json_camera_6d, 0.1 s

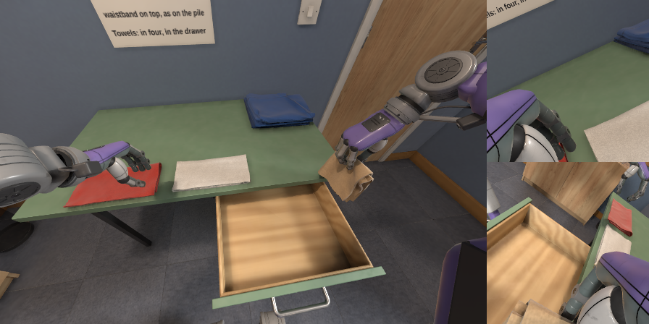R 285 4 431, 11 64 76, -98 18 -2, 7, tips 14 29 126, 21 51 126, 3 52 126, -12 47 122. L -254 31 408, 20 55 81, 15 80 -58, 33, tips 15 -23 124, 21 -70 125, 4 -71 125, -13 -71 122. Base. Head -9 49. Camera 1245, 0 -66 -75
{"right": {"position": [0.285, 0.004, 0.431], "rotation": [0.150, 0.744, -0.651, -0.983, 0.184, -0.016], "gripper": 0.007, "thumb": [0.014, 0.029, 0.126], "index": [0.021, 0.051, 0.126], "middle": [0.003, 0.052, 0.126], "ring": [-0.012, 0.047, 0.122]}, "left": {"position": [-0.254, 0.031, 0.408], "rotation": [0.968, -0.240, -0.074, 0.154, 0.798, -0.582], "gripper": 0.033, "thumb": [0.015, -0.023, 0.124], "index": [0.021, -0.070, 0.125], "middle": [0.004, -0.071, 0.125], "ring": [-0.013, -0.071, 0.122]}, "base": [0.000, 0.000, 0.000], "head": [-0.152, 0.851]}

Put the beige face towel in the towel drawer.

{"right": {"position": [0.305, 0.018, 0.425], "rotation": [0.150, 0.741, -0.655, -0.978, 0.207, 0.010], "gripper": 0.000, "thumb": [0.017, 0.057, 0.116], "index": [0.020, 0.038, 0.120], "middle": [0.004, 0.043, 0.122], "ring": [-0.012, 0.047, 0.122]}, "left": {"position": [-0.254, 0.031, 0.408], "rotation": [0.968, -0.240, -0.073, 0.154, 0.798, -0.582], "gripper": 0.033, "thumb": [0.015, -0.022, 0.124], "index": [0.021, -0.071, 0.125], "middle": [0.004, -0.071, 0.125], "ring": [-0.013, -0.071, 0.121]}, "base": [0.000, 0.000, 0.000], "head": [-0.153, 0.851]}
